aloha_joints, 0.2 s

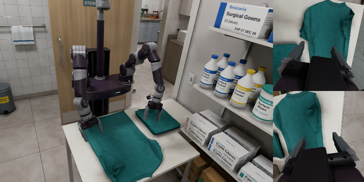R joints 16 35 3 114 45 24 -62, 477 -237 1019, 23 23 -94, 13 -97 -21, 94. L joints 10 38 -2 118 -123 -25 108, 480 181 1019, 24 -31 -92, -21 -94 27, 94. Torso joints 799. Base. Camera 1300 -513 1815, -73 48 -48, 50 86 10
[0.169, 0.658, -0.030, 2.066, -2.153, -0.431, 1.890, 1.00, 0.271, 0.613, 0.049, 1.996, 0.779, 0.424, -1.088, 1.00, 0.799, 0.000, 0.000, 0.000]

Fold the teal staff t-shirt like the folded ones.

[0.170, 0.650, -0.027, 2.075, -2.142, -0.428, 1.876, 1.00, 0.273, 0.605, 0.052, 2.005, 0.789, 0.420, -1.101, 1.00, 0.799, 0.015, 0.000, 0.000]
